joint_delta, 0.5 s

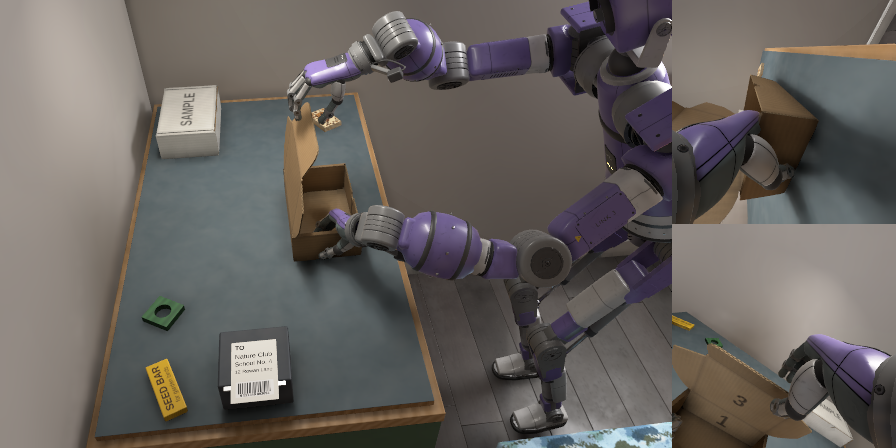R joints 105 9 -44 76 22 -85 38, 705 -32 1148, 34 1 -94, 94 3 34, 34, tips 15 22 124, 21 71 126, 4 71 125, -13 72 122. L joints 80 19 -30 62 70 -65 -95, 697 105 901, 61 -5 -79, 8 100 -1, 3, tips 16 -35 123, 20 -53 125, 5 -53 125, -13 -52 122. Torso joints 417. Base. Camera 772 963 1796, -9 -72 -69, -99 12 0

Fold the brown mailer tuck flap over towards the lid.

R484500495494489523504499t500500501 L497498499491499504490497t498463479i499525486m500509495r501504498 B500500500
